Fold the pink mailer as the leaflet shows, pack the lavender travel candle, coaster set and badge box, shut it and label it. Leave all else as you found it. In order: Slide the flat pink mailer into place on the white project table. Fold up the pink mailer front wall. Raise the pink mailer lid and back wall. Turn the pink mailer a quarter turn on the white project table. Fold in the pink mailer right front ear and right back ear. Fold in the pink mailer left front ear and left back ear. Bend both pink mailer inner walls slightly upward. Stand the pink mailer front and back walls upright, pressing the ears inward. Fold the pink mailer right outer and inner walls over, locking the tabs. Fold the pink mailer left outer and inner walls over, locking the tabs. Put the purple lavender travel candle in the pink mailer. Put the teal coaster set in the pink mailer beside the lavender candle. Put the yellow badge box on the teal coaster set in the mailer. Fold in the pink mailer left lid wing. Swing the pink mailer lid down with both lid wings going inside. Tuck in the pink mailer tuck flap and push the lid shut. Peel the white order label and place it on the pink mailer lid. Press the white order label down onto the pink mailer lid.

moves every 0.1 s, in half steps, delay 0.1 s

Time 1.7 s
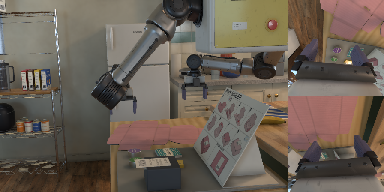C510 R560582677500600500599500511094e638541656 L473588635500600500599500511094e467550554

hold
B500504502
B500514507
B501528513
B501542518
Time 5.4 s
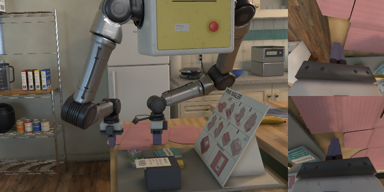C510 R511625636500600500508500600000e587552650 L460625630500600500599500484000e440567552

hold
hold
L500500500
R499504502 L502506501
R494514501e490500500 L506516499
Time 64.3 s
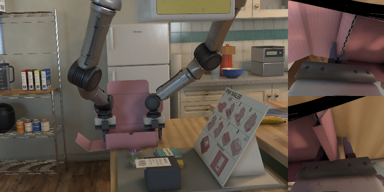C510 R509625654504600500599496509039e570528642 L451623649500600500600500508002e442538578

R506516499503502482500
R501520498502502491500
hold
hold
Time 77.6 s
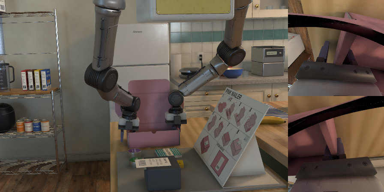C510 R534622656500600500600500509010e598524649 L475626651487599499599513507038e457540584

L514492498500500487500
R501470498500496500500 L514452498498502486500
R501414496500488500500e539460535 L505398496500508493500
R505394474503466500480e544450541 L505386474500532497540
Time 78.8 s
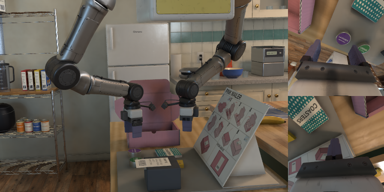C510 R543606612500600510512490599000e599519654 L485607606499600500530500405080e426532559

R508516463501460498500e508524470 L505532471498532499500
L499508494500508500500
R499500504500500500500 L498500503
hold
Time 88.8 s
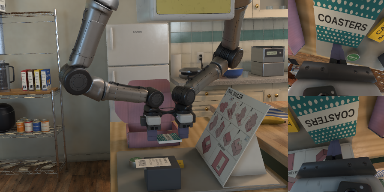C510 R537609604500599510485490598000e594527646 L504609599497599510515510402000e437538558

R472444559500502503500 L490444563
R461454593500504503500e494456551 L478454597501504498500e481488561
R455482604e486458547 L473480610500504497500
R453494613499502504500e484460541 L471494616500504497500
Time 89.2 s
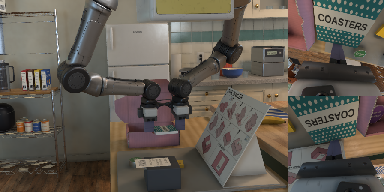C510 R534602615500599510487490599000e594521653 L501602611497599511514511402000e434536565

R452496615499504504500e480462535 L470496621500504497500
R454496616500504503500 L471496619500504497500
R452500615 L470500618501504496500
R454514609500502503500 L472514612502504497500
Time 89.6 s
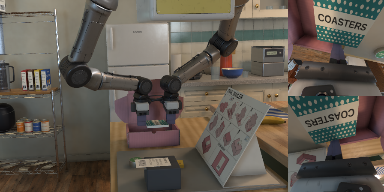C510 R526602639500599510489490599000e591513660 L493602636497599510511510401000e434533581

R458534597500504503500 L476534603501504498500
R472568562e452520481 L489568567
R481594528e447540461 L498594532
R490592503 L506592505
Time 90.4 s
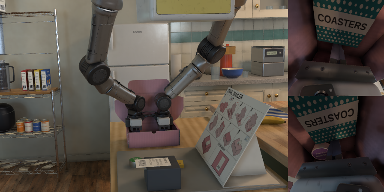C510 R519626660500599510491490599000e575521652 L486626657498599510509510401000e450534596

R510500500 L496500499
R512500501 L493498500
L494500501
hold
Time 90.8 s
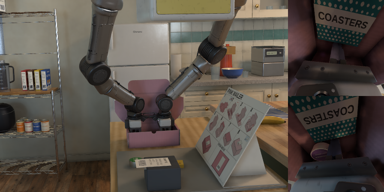C510 R520627660499599510491490599000e577522652 L485627657499599510509510401000e450534596

hold
R500468500500500500540 L500448500
R500434500499500502540 L502396497500502500540
R496420505500500503540e535456547 L507382480500502500540
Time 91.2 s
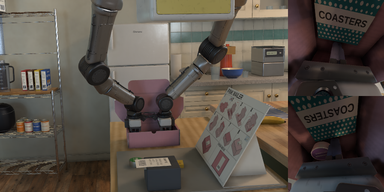C510 R520625660499599510491490599000e578520653 L485623657499599510509510401000e447533595

R499422502499500502540 L520400455498502499540
R504422498496500505540 L535442418496502499540
R510422500497500510536 L546480394496504499540
R519424502497500518500 L555500383496506499540
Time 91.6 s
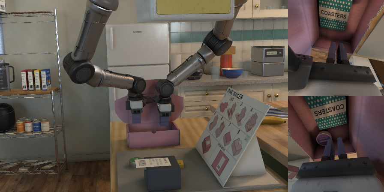C510 R520607660496599509492490599017e587511662 L489602648499600510507510401013e435531588

R526430502493498525500 L553506382494504501540
R534434506492498534500e597458515 L553506382496504499540
R541438506491498538500 L555504383496504499534
R544438506491498541500 L553504382496506499500e512514449
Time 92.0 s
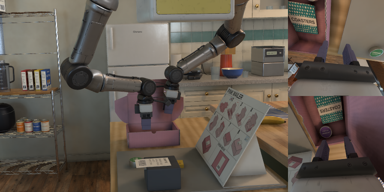C510 R525592661478597506492493599044e604503667 L500603622500600507504507400049e435535575

R544438506490498543500 L551504385497506500500
R544438509489500544500 L550506387496504502500
R541440509489498544500 L550506387494504501500
R528454516491498538500 L543504405
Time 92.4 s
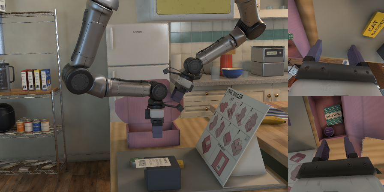C510 R535578662449586499493498600044e627494664 L511604597499600504500504400074e439538563

R509468527492500534500 L533502424498502499500
R501476531493500532500 L527502435497504500500
R496482545495500529500e420416567 L528522438497504500500
R484492566496500528500e410444554 L528556441497504500500
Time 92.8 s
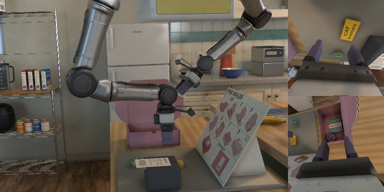C510 R538570666428569493492502600044e629480669 L519604579500600502498502400074e443540553

R480498553494498521500e434480530 L520560455497504500500
R489502521494498511500 L510530477
L502506494498500499500
R498500499
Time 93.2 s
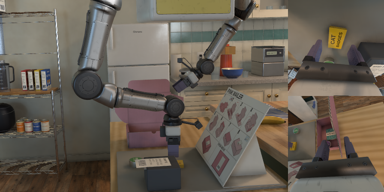C510 R536569677419557491491504600044e616473677 L523614569499600500495500400074e449542550

L499500502
hold
hold
L499500502
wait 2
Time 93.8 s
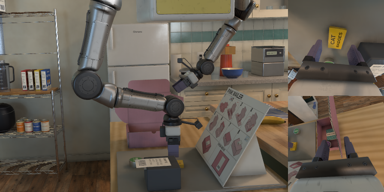C510 R536569677419557490491504600044e616473677 L523614569500600500495500400074e448542550

hold
L500524497
L501544496500498500500
L501546496
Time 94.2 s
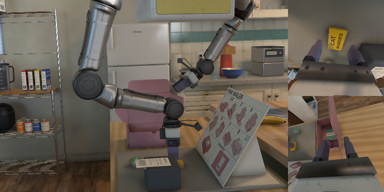C510 R536569677419557490491504600044e616473676 L523617569500600500495500400074e449542550

L501538498500500500472
L499528502500500500500
L500518500
L500508500
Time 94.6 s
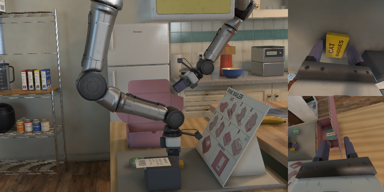C510 R536569677419557490491504600044e616473676 L523625569500600500496500400065e452543550

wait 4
L500500500500500500495
hold
L501500498
hold
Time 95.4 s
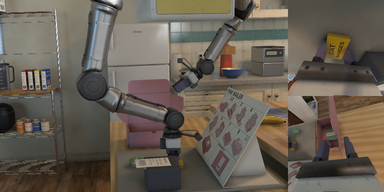C510 R536569677419557490491504600044e616473676 L523625569500600500496500400049e452543550

hold
hold
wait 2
L500490500
L500478500
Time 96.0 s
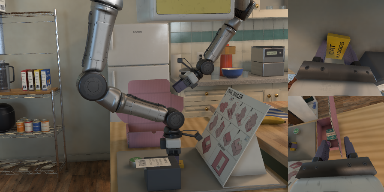C510 R536569677419557490491504600044e616473676 L523625569500600500496500400049e453543550

L500462500
L500446500e479494501
L500436500
L499438502
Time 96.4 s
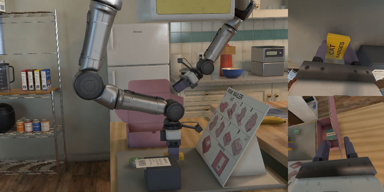C510 R536569677419557490491504600044e616473676 L523616569500600500496500400049e449542550

L500460500
hold
hold
hold
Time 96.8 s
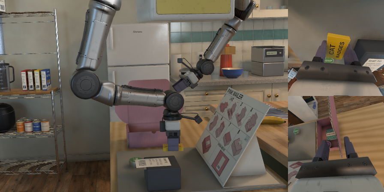C510 R536569677419557490491504600044e616473676 L523609569500600500496500400049e447541549

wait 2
L495460519500482500500
L489426544500464500500
L477444579500450500500
L472482605500442500500
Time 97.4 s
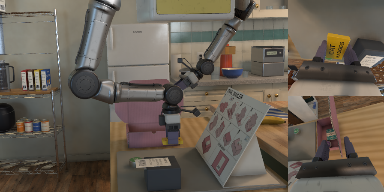C510 R536569677419557490491504600044e616473676 L522601573500600500509500400049e446541548

L468500620500438500500
L467504621502438501500
L468504620502440501500
L470504618500440500500e525508547
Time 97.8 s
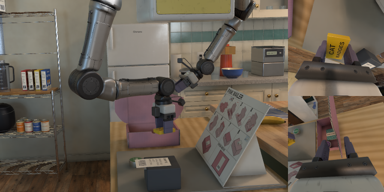C510 R536569677419557490491504600044e616473676 L516599597500600500552500414049e448542553

L468504620500440500500
L468504620502440501500
L470504618502440501500
L468504620500440500500
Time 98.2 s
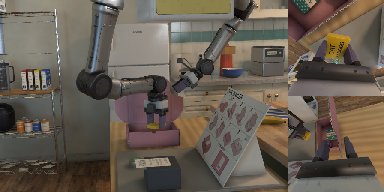C510 R536569677419557490491504600044e616473676 L509600623500600500584500446049e454543564

L468510617500438500500
L471524609502440501500
L481560577502452501500
L490590543503466500500
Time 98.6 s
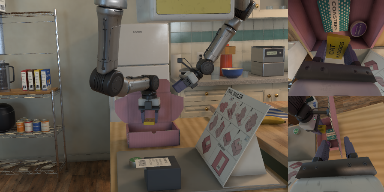C510 R536569677419557490491504600044e616473676 L503603648500600499599500489049e464543578

L496592512502478501500
L499574502502486501500
L500546500
L498522499500500500510
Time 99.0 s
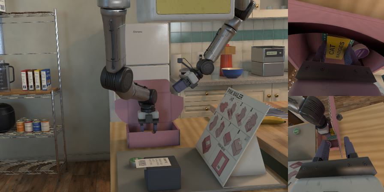C510 R536569677419557490491504600044e616473676 L502621654500600500600500509049e473542585

L498508499500500500509
L500502500500500500500
hold
L500500500
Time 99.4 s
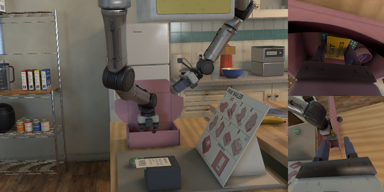C510 R536569677419557490491504600044e616473676 L501624654500600500600500510055e474542586

hold
hold
hold
R498502503 L500444490498498499500
R495506504e496508499 L497392480498492496497e461512449
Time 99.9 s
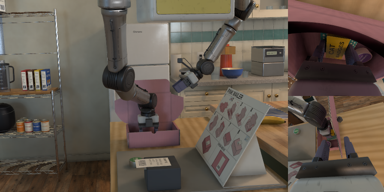C510 R536569677419557490491504600044e616473676 L501623654500600499600500509058e474542586

R474520498e488530496 L474380475492476491500
R456532494498500499460e485550491 L447396474482456481500
R449534494500500500460e480554490 L411424477474434472500
R458530495500500500460e480546490 L387452479467416464500
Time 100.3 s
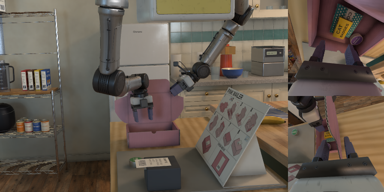C510 R529574676419557490491505599044e614479676 L494598649511599493594492533055e465544576

R472520496 L375466482464408462500
R486510499 L376468488462406461500
R494504501500500500465 L386470513464410462500
R499502502 L396472546467416464500
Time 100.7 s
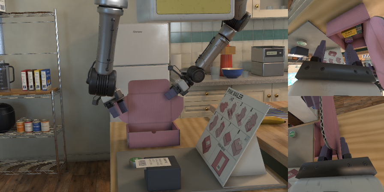C510 R524578676419557490491505599021e610485674 L467591646547587487547488587055e460544571

L419476589472428471500
L441484616477442477500
L470492624485462486500
L490498618492478491500
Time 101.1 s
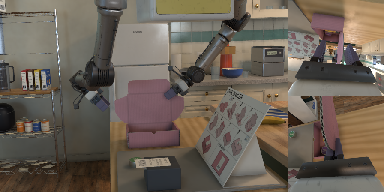C510 R524578676419557490491504599003e610486674 L451586666568573500498502600055e455538590

L520500591497488498500
L553500549
L560504514
L534504501
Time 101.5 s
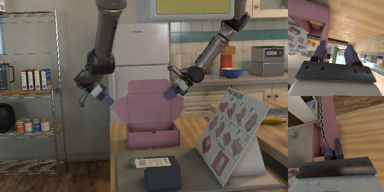C510 R524578676419557490491504599003e609486674 L458586681570572503490505599055e455528608

hold
hold
hold
L510500487500502500500
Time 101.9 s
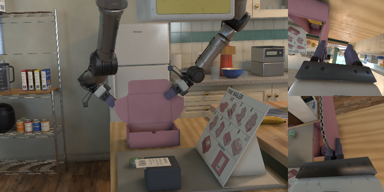C510 R524578676419557490491504599003e610486674 L460586681569572503490505599055e457529607

L520500475500502497500
L526502460500500490500
L528502454501500483500
L538504454504498472500
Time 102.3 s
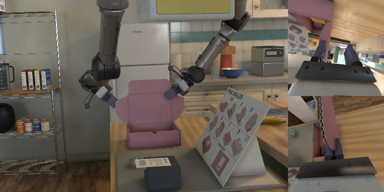C510 R524578676419557489490504599003e610486674 L464586675573569503491505599054e460533602

L551504461504498462500
L562504472503498457500
L566504483503498457460
L562502495504498465460
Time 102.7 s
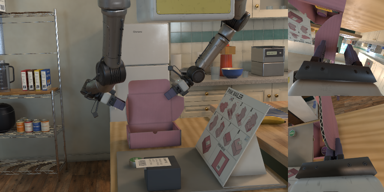C510 R524578676419557489489504599003e609485675 L475587668589546506491505599054e465537596

L555502504504500475460
L539500515501500486460
L522500517500500493460
L506496515501498498465
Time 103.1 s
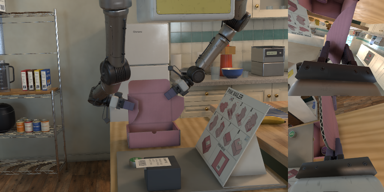C510 R524578676419557490491505600003e610486674 L485587669595531506492505600030e469536599

L500494510
L499494504500500500500
hold
hold
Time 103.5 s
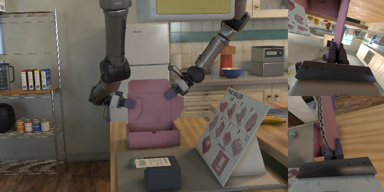C510 R524578676418557489490505599003e609486674 L485586671595531507492505600007e469535600

hold
hold
hold
R500502500501502498523
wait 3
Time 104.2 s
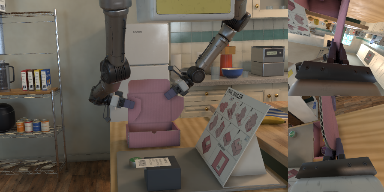C510 R524578676418557490490504599012e610486674 L485586671595531506492505600006e469535600

hold
hold
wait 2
R519504502
R553512503
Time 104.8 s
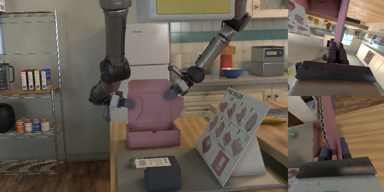C510 R524578676419557490491504599026e610486674 L485586671595531506492505600006e469535600

R582520502e551504483
R590528498e561512474
R573524488501500498500e556516473 L501500498501500498500
R542512472506500499500e552514472 L501500496506500499500
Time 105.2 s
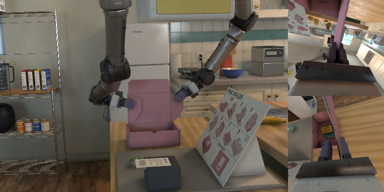C510 R539582676419557490491504600026e619487671 L485586671595531507492505600006e469535600

R513504457509500502500 L500500493510500500500
R497504445512500501500 L499500489512498501500
R482508438514500501500 L498500486514496501500
R470512434516498502500 L501500483522496501500
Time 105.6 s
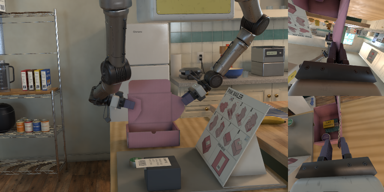C510 R544584668418558494491498600027e630492663 L485586669595531507493498600007e470536598

R460518437515500497474 L504502478529496502500
R456522443513502487500 L506506472536496502500
R466526449511504476500 L507512468543496503500
R485532458512508469500 L508516463550496503500
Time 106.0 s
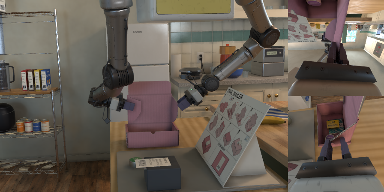C510 R537588655421561501492488599026e636506649 L485587664594530514493478597007e473540590

R501536463512510464500 L508522461556498506500
R506538469512510464500 L509528459561498506500
R515502484512510464500 L506524469549498505500
R532432502514510463500 L504512485524500501500
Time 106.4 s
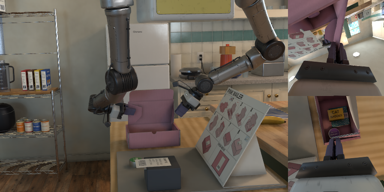C510 R536595647439578511494481598000e636519635 L486591656593525526493442581007e477544579

R530378510513510460500
R509358502515510458500 L502500501
R460384487515510458500e423518547
R407432484514508463500e353552546
